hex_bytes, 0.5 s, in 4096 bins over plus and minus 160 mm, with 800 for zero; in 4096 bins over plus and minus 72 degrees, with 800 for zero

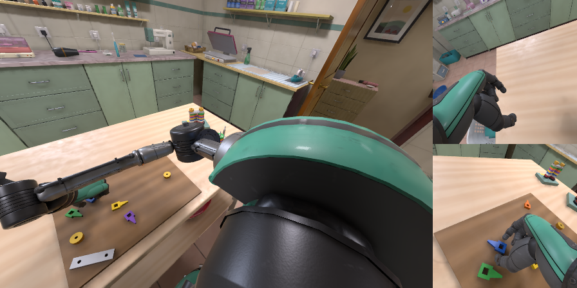R -349 466 247, -25 97 7, 26 0 97, 20, tips 15 22 124, 15 71 125, 6 44 75, -10 41 66, -22 39 60. L -576 295 -112, 12 97 22, 87 0 -49, 31, tips 15 -15 124, 15 -79 125, 6 -44 74, -10 -40 66, -21 -39 60. Base. Head -61 36. Camera 1295, 8 63 77, 99 -12 0

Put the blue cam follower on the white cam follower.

7E280A892800800800CA6800800800800800800800800800800800800800800800800800800800800800ACC800800800800800800800800800800800800800800800800800800800800
